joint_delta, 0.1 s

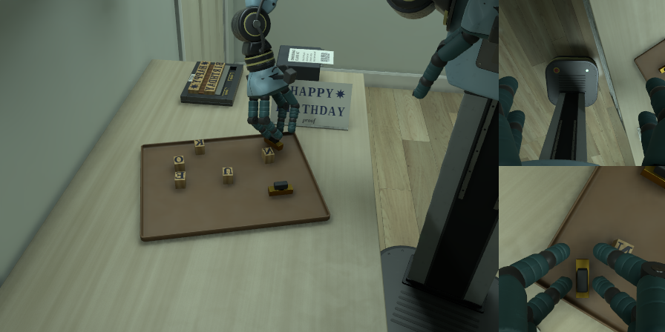R joints 27 134 -78 127 -32 39 158, 213 -429 52, 15 39 -91, 93 -36 0, 20, tips 19 -18 131, 19 18 131, -19 18 131, -19 -18 131. L joints 125 -1 -93 71 -56 98 -17, 404 -80 326, 0 0 -100, 0 -100 0, 112, tips 19 66 131, 19 -66 131, -19 -66 131, -19 66 131. Torso joints 647. Base. Camera 1010 -82 629, -70 -37 -61, -47 88 1

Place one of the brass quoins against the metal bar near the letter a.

R491478491493495478498501t500501500i500500500m500500500r500499500 B500500500
